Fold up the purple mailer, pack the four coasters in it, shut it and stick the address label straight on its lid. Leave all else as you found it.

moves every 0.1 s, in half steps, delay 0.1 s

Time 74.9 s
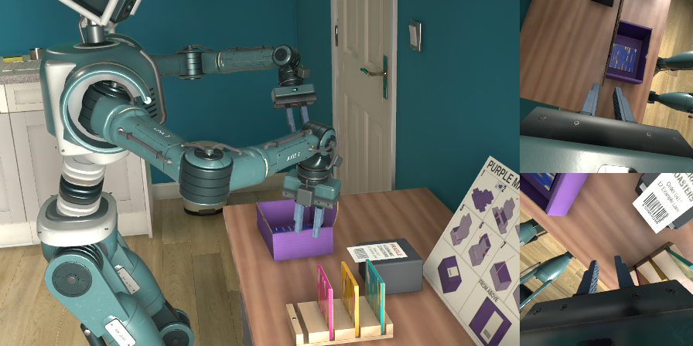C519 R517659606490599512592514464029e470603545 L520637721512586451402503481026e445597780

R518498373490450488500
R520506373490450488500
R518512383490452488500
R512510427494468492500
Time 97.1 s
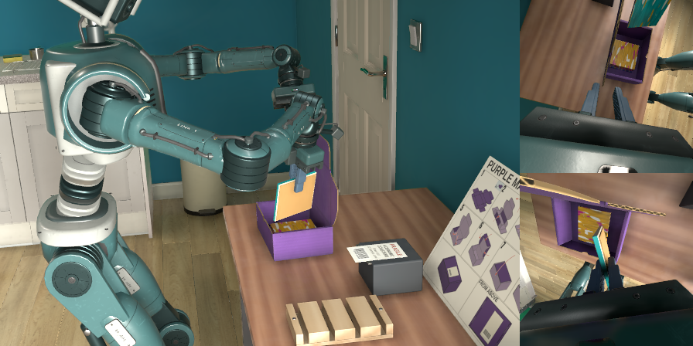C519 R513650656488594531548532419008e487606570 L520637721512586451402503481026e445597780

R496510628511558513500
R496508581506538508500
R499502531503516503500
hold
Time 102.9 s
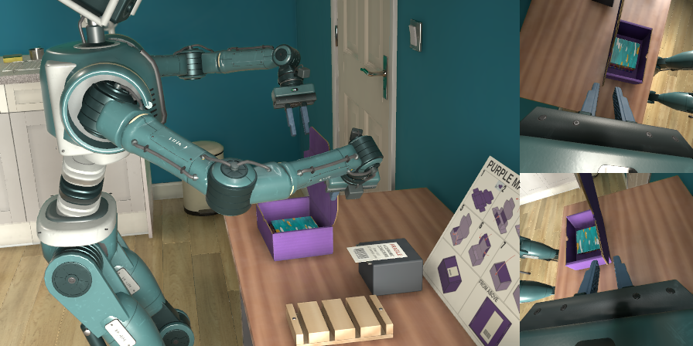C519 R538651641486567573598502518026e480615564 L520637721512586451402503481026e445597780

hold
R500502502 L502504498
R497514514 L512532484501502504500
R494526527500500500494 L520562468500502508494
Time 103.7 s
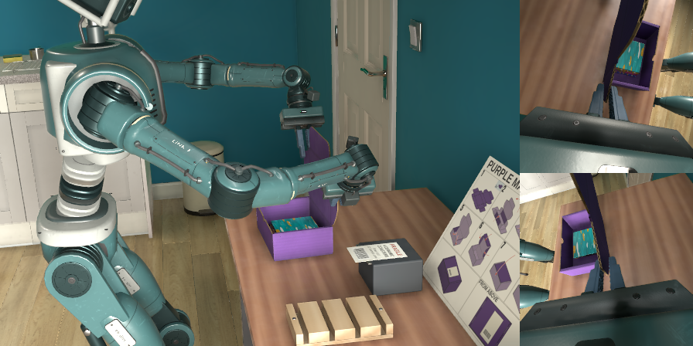C519 R536658648485567573598502518007e481618567 L523651713507587451402498482006e451603774

R500500500
R500500500500504500500 L500500500500496500500
R496500499498520500500 L497500497500480500500
R490502500498540500500 L491500496500462500500
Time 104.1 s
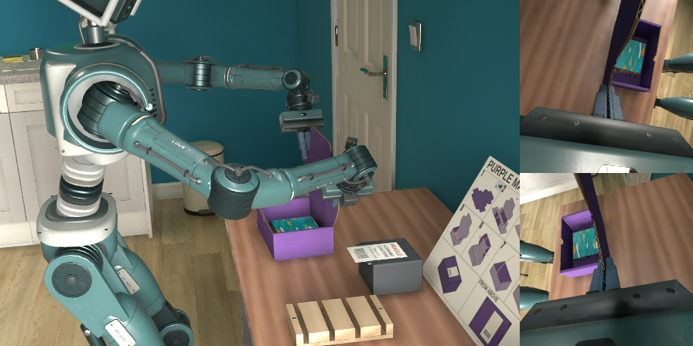C519 R536658648487567573599502516002e481619567 L523652713509587451402498480002e451604774

R482502500499554496500 L481502492503446497500
R475504501499562494500 L477502491501438494500
R475504503501560494500 L476504488502440492500e466488525
R476506505501556494500 L480504487501444494500
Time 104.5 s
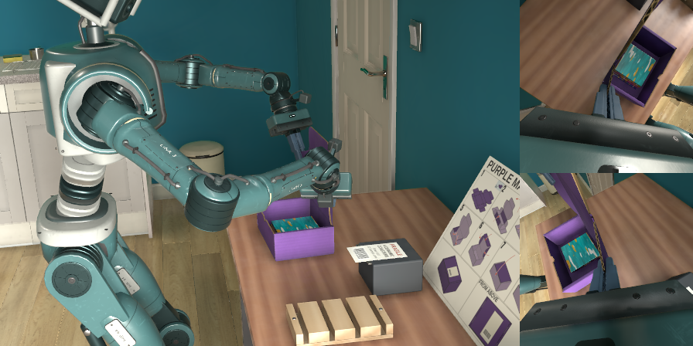C519 R532658648519566572597498475002e472619555 L519652712530586459417502444002e443603779

R478506507501552496500 L483504486499446496500
R479506510503552497500 L487504485499444496500
R481506512502554498500 L489504485498444498500
R484504517504558501500 L491504484496440499500
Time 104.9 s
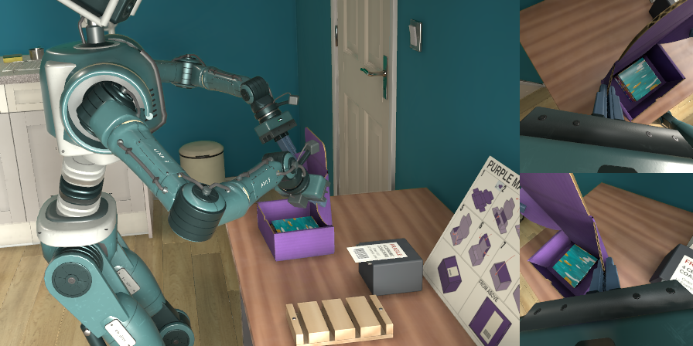C519 R528659650550563560580495440002e465621550 L516652709548584474446505416002e440603781

R487504520503562503500 L492504482496436499500
R487504520506562499500 L492504480497436497500
R487506520508560494500e486574583 L491508477496438491500
R484510517512554484500e473568576 L486512478498444481500
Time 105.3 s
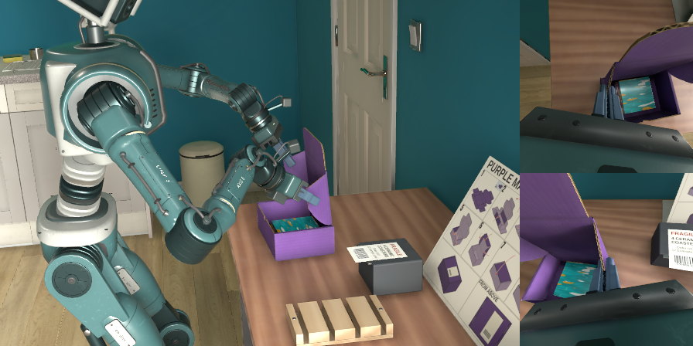C519 R525659653573560534544497410002e462637562 L514652705558582496489503401002e446608776

R481514512514546474500e459560563 L480518481498454471500
R478518507515534469500 L475524484500468465500
R479522503514522464500 L472526488502480462500
R479524501511510461500 L473530492505490460500e486546482
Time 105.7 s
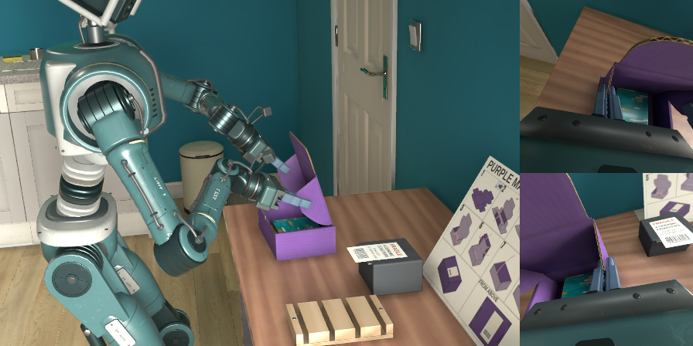C519 R521662655591540514515501401002e454650575 L509655701574566514520499402001e450618767

R482524498509502461500 L475532494507496461500e482540488
R484526498507500461500 L477534495507500461500e480538487
R486524499506500464500 L479532495508500465500e480534487
R492514500502500480500 L486522497504500480500
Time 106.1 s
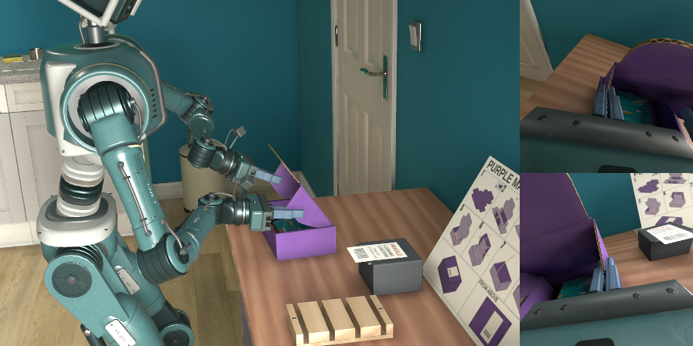C519 R517667654599509514513504401002e444654574 L504661700590540519522497403002e446627764

R498504502 L494510499501502494500
R500500502
hold
L498504498500500502514
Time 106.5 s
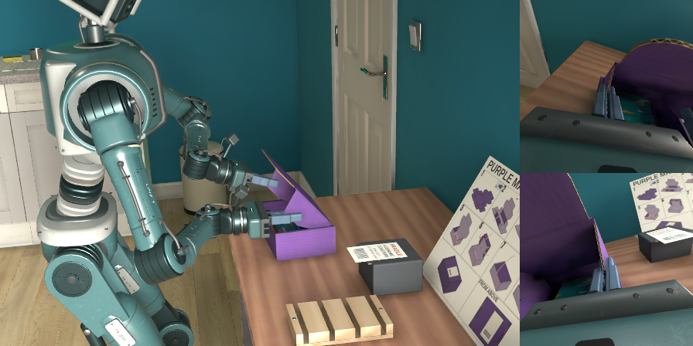C519 R516668654599503514514504401002e443655575 L503663700592534519522497402002e445630763

hold
L488500497
L462486496
L441476499503504503500
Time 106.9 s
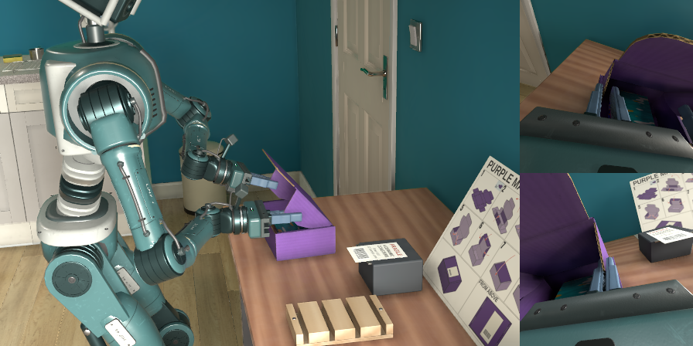C519 R516668654599504514514504401002e443655575 L502663699592534519522496402016e445630763

L448470523513518513500e479464549
L472470551523532526540e469416585
L509468559529542533540e464382595
L534464551533544536540
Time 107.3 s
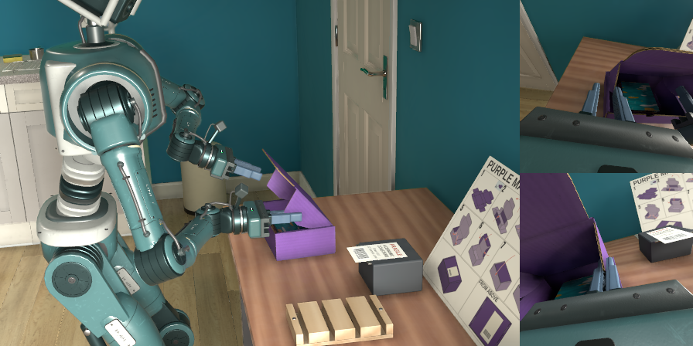C519 R516668654599504514514504401002e443655575 L492657706589544509505510401029e440623772

L546440531531544536532
L546416516529542535500
R500502500500500500500 L529404509529544535500
Re500500500 L511404505531544536500e500398510
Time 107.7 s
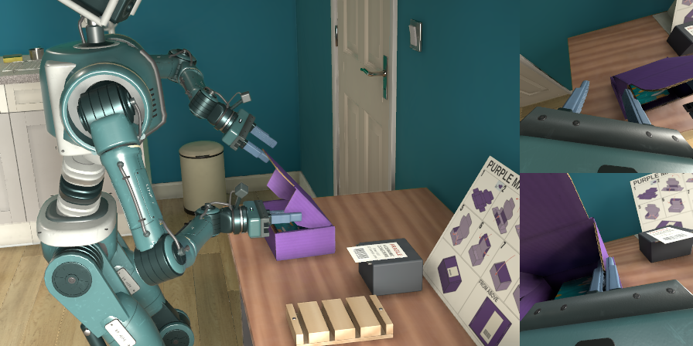C519 R516668654599504514514504401002e443655575 L500645711578562497474528408060e435599785

L510420490531546536500
L519442469532546538500
L524474440532548538500
L523498417532548538500
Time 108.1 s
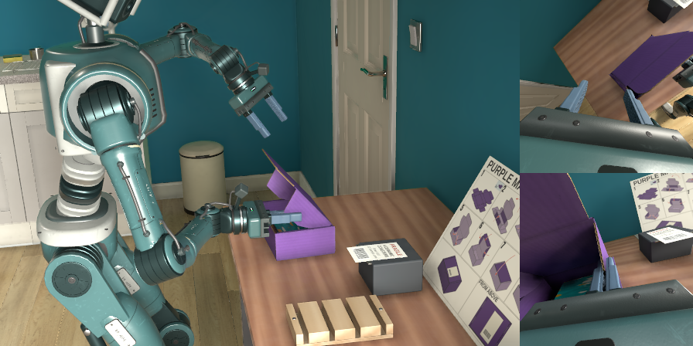C519 R516668654599504514514504401002e443655575 L504627708554583491434536434065e440580783

L521514404534548538500
L520516400533546536500
L521520396528540531500e589482377
L521526396519530523500e573492375
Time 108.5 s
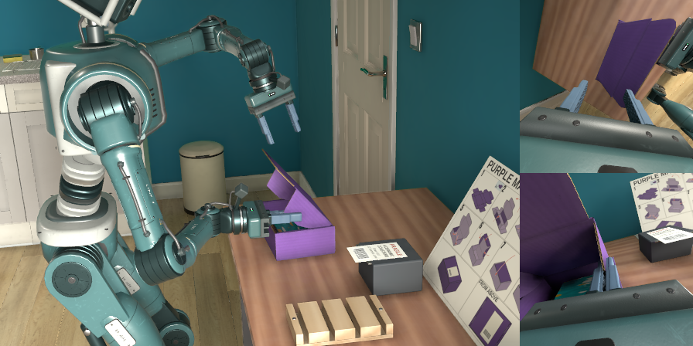C519 R516668654599504514514504401002e443655575 L509630688528596499409526469065e463574762

L514534429511516513500e546512414
L505542470e520522464
L493542496e505520495
L478540497
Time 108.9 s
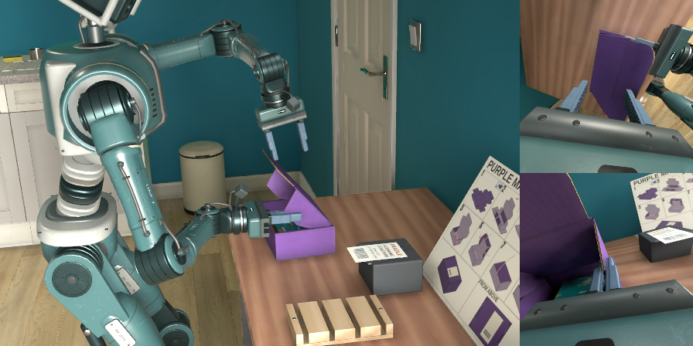C519 R516668654599504514514504401002e443655575 L511636676520598505404520481065e474575744

L476542497
L482548498
L486552499
L488550499
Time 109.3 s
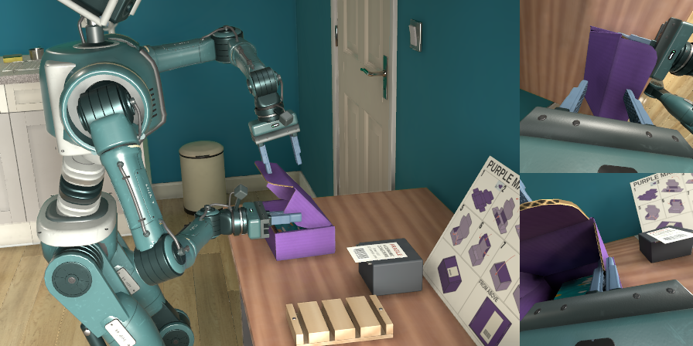C519 R516668654599503514514504401002e443655575 L507645675520598504404520480065e474579744

L494548501
L502542500500502500495
L509536504
L513530505500500498493
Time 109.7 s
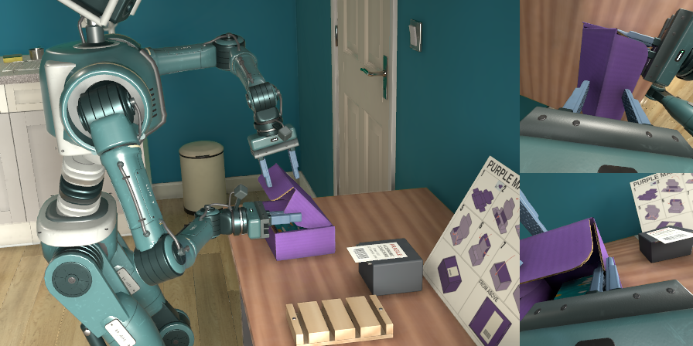C519 R516668654599503514514504401002e443655575 L506654675520598504404520481059e475584744

L513528505
L515522505
L511514505
hold
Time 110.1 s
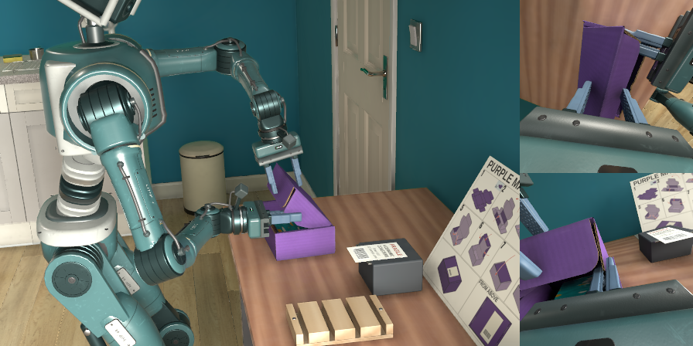C519 R516668654599503514514504401002e443655575 L508658675520598504404520481053e475587743

hold
R500500500500500500514 L503504503
R494500501
R470500495
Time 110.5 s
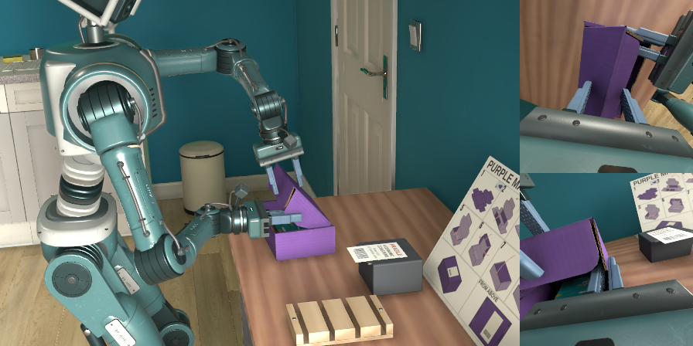C519 R516668654599503514514504401013e443655575 L509658675520598504404520481053e475587743

R447498490e477500483 L502504502
R433498481e471498473 L494514501502500492500
R436496467e468492462 L485524501504502484497e500500498
R452492438e473476439 L484532500505502479500
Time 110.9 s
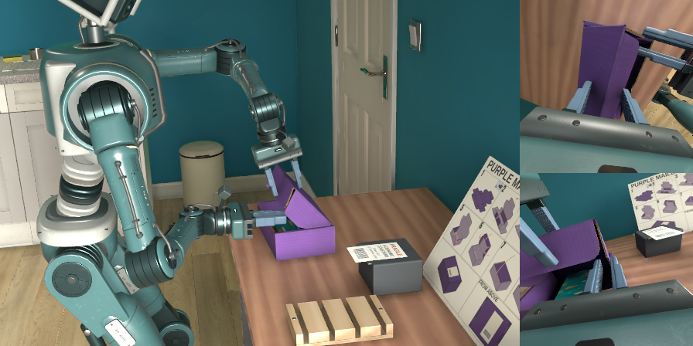C519 R505668652599504514514503401016e439655571 L508660675524597504405524481053e475587743

R478484415496500499514e485458421 L484534500505500479500
R506484428478498499500e503456433 L485534501504498480500
R527488455460496497500 L489530502504498482500
R536490469450496495500 L491528502503500486500
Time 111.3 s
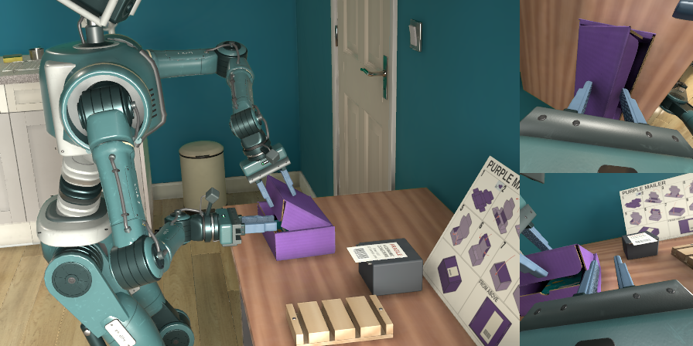C519 R501665637599505515515493401030e435648557 L505666675539592507410539483051e475589741

R536492469448496494500 L491528502502500490500
R536492467449494497500 L493526503
R538492468449494497500 L493522503502500500515
R540490466448494496500 L489514502501498506500
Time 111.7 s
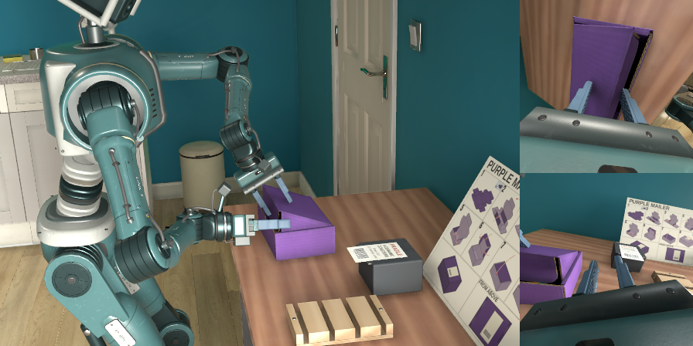C519 R509663630598508516518457411030e439641551 L503670674545589508413546484051e476592740

R542490466448496494500e528460476 L486510499497498514517
R540494470450496495500 L486502499496500520500
R539498474448494496500 L488500497494500525500
R535500481448494496500 L486504497493500529500
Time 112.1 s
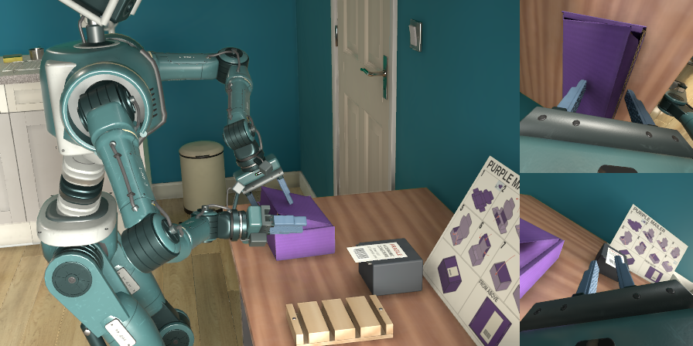C519 R517661624598511516519427434030e445633546 L501671674536593507408536483070e476593740

R533502489448494496500 L484510496493500529500
R530508496449494497500 L486518497495500521500
R529512500450494495500 L488524497497500514503
R532518505450494495500 L490526500498500508500
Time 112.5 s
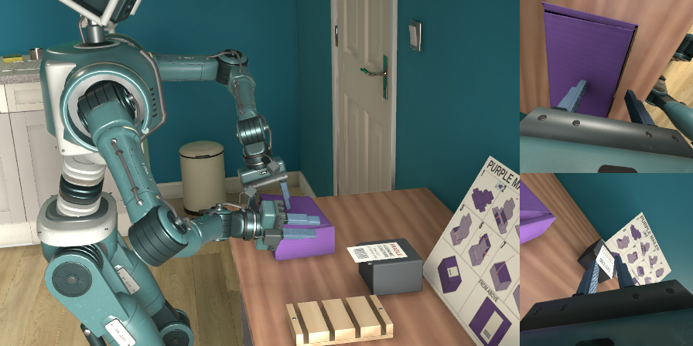C519 R523662621598515515520409463030e448630545 L499673674520598504404521482070e475594742

R534524504449496497500 L496524501
R533528491460496497500e522498511 L498518502
R526532475474498498500 L498512500
R518538455488498499500
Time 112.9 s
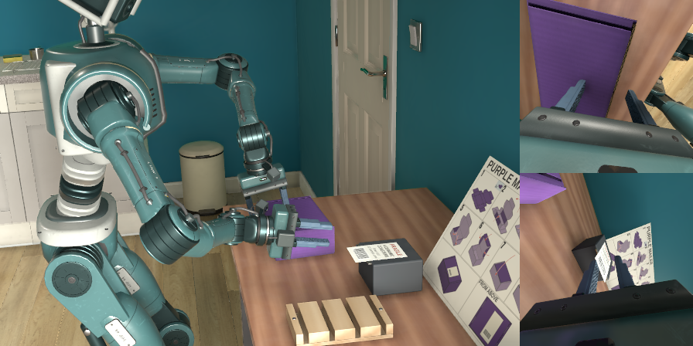C519 R531667621598517513518402499030e453630548 L498677674517598503403518482073e475597741

R513538443
R507526459
R503508486500500500500
hold
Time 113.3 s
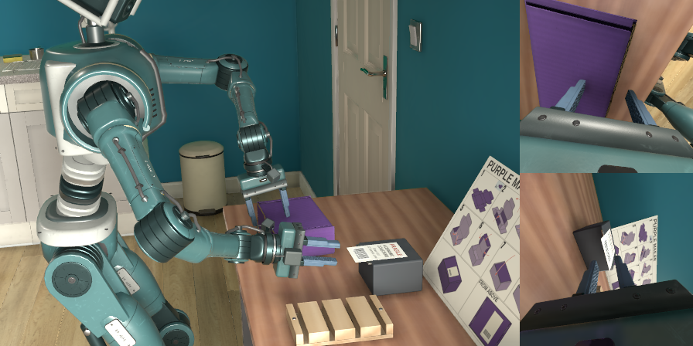C519 R533673612598518513518402502030e451628545 L498678673517598503403518481073e475597741

hold
R500500500
R504502501 L500498500e503490497
R522504503 L500480500e502484500
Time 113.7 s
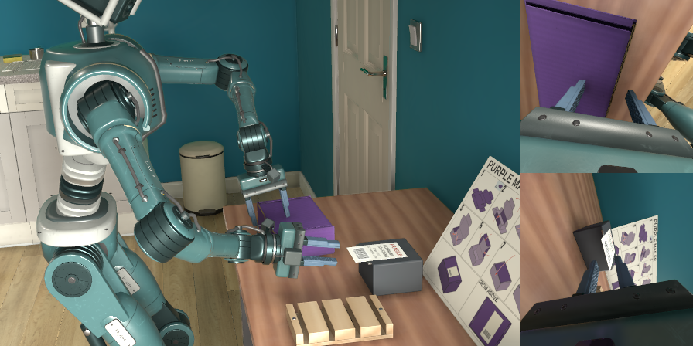C519 R533673612598518513518402502030e451628545 L498678673517598503403518481073e475597741

R542506505500500500497 L503460505498500502460e497478514
R548508507 L521446527490500500460e483472549
R543508508500500500489 L538444550480500498460e466472580
R528506504 L547450564474500498460e452480594
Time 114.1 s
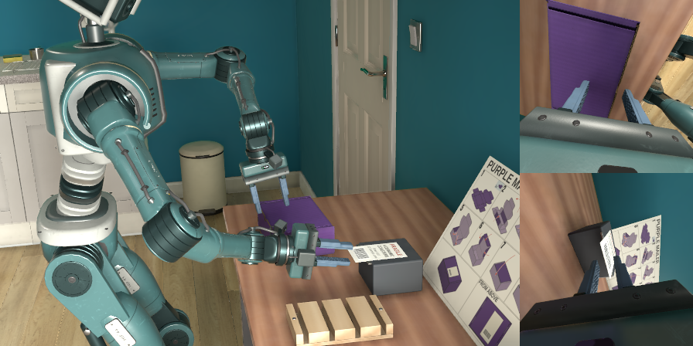C519 R541675613598518513518402502023e454629548 L500669677517598498403517481056e474593745

R514502503500500500481 L548460568472500498460e448486587
L547474572472500498460
R502496500 L548484578474500496466
R498488498 L547494584474500496500
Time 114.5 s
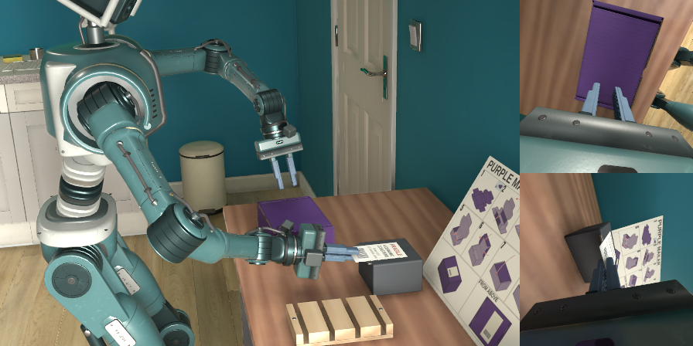C519 R544675614598517513517402502003e456631550 L509662689518596481403514478025e463590764

R494478499 L546500578474502498500
R484438498 L530500550484502498500
R469408499e496452464 L508498518
R445418508499498504500
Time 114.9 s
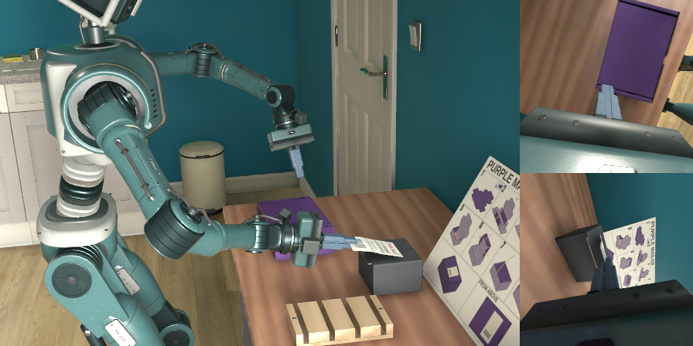C519 R542665614598518513517402502000e455627547 L518661705519591464403511477000e453593774

R423448522498494508500
R416478536498492508500
R422494548498492508500
R432506573500494502500
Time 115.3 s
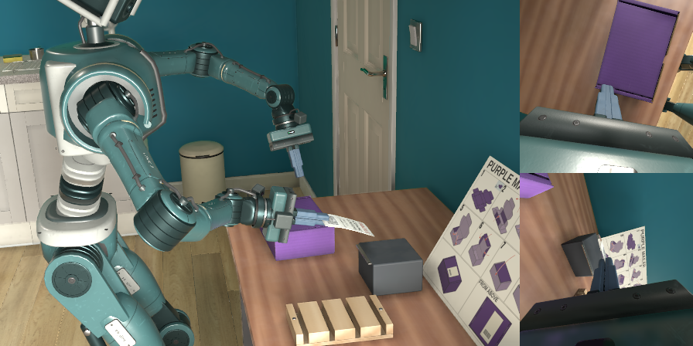C519 R527656619596523517522403504000e453621541 L518661705520592465403512477000e453593774

R442508596501498496500e519570562
R449512616501500494500e525588590
R458514624501500494500e523588608
R465516621501500494500e516580612
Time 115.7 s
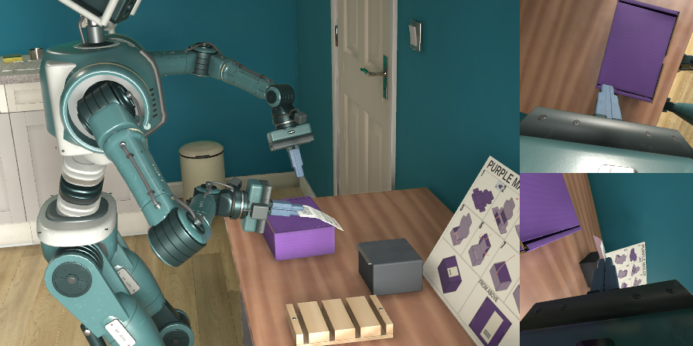C519 R515658640596521518521402504000e456634553 L518661705520592465403512477000e453593774

R469514612501500494500e509564607
R471516602e504550601
R474518599e499540596
R477518591e496532591
